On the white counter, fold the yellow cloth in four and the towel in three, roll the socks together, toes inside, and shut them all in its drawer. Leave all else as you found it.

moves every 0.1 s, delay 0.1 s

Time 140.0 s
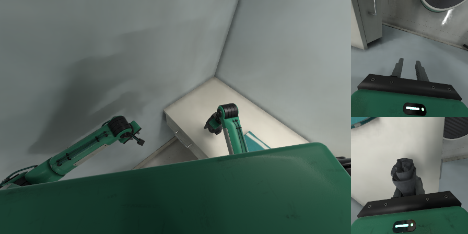C558 R560676345498598517421509439024e583653249 L444669327497597526428516432034e376624258

hold
L506499502
hold
hold
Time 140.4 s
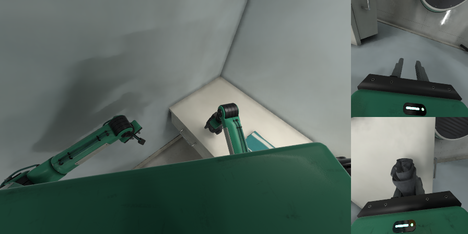C558 R560677345497599517421508439024e579653249 L443669327496597526428515432034e372624256

hold
hold
hold
hold
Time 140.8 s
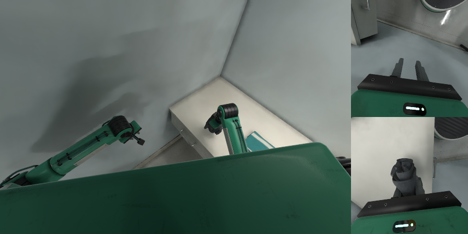C558 R560676345497598517421509439024e580653249 L443669327497597526428516432034e373624256

hold
hold
hold
L507503500501501498500
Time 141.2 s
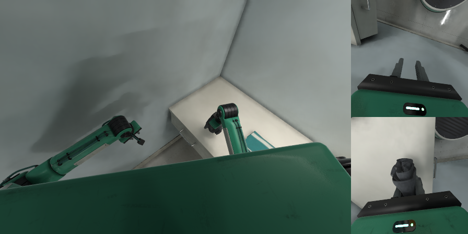C558 R559677345497598517421509439024e579653249 L443669327496597526428515432034e372624255

L515509501502501496500
L528517502503502493500
L539524504505503490500
L544528505506503488500
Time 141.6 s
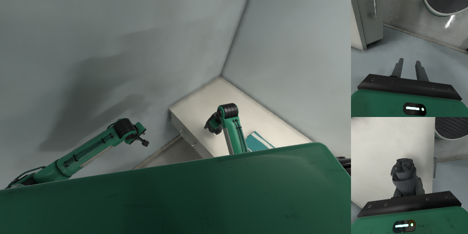C558 R559677345497598517421509439024e579653249 L452675328505596529428523435034e376627254

L547529505506503487500e521517495
L547529505507504487500
L547529505507504487500
L547528505506504486500
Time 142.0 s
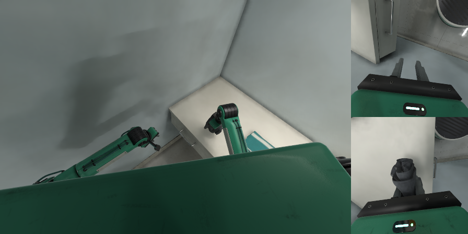C558 R559677345497598517421509439024e579653249 L472689331524590537431542442034e385635252

L548528504506504486500e526516497
L547528504507503486500e527514499
L547528505507503487500
L546528506507504487500
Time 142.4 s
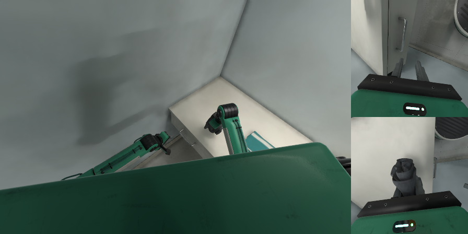C558 R559677345497598517421509439024e579653249 L492702334543580542438560450034e397642251

L544527505506503488500
L537525507504502491500
L530523509503502494500
L524522511
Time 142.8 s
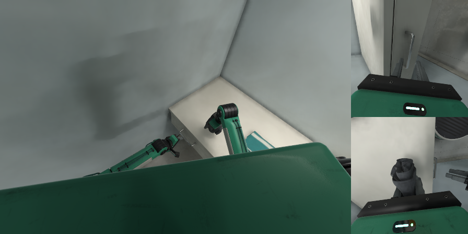C558 R559677345497598517421509439024e579653249 L510714337557569546446573457034e411647253

L520521513501500499500
L518519512
L515516510500500500493
L508509507
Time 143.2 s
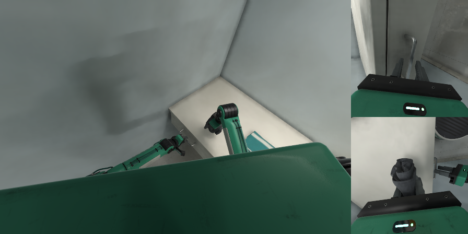C558 R559677345497598517421509439024e579653249 L519723343558567546447574459034e423648260

L503504503500500500485
L501500500
L501499500500500499491
L501499500
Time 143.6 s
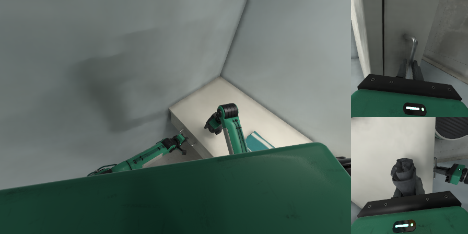C558 R559677345497598517421509439024e579653249 L520726344558567546447574458012e426647263

L502498501501500500494
L501498500501500500494
L499499498500500500494
L495499495
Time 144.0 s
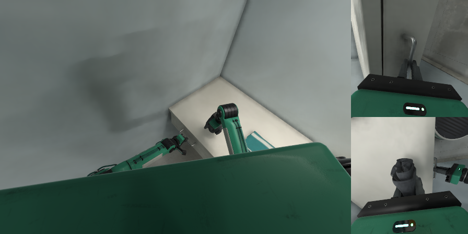C558 R559677345497598517421508439024e579653249 L520726344558567546447574458012e426648262

L490498491e487500496
L481498484e478500490
L472498477
L464498470
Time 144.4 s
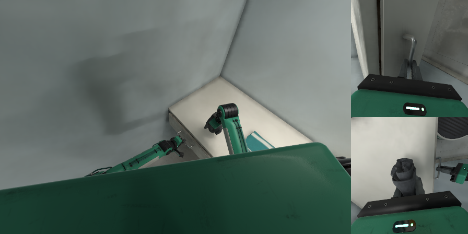C558 R559677344497598517421508439024e578653248 L514725339558567546447574458012e421648259

L459498467
L458498466
L458498466
L458498466
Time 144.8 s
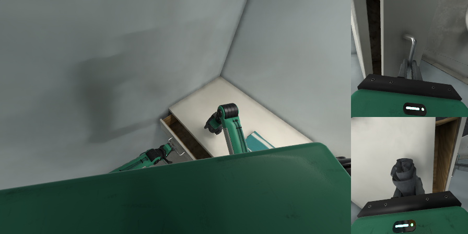C558 R559677344497598517421508439024e579653248 L497725325558567546447574458012e405647246

L458498466
L458498466
L458499466
L458499466
